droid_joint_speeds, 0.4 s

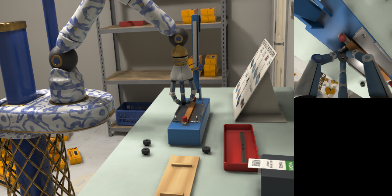R joints 1 32 11 105 -3 42 88, 518 80 961, 2 7 -100, 23 -97 -6, 20, tips 0 -18 146, 16 8 146, -16 9 145. Torso joints 594. Base. Camera 763 -1236 1367, -28 92 -28, 96 27 -7

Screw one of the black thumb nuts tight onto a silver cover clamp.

[-0.40, -0.02, -0.51, 0.01, 0.41, 0.00, 1.90, 0.96, 0.000, 0.000, 0.000, 0.000, 0.000, 0.000, 0.000, 0.000, 0.000, 0.001, 0.000, 0.000, 0.000]
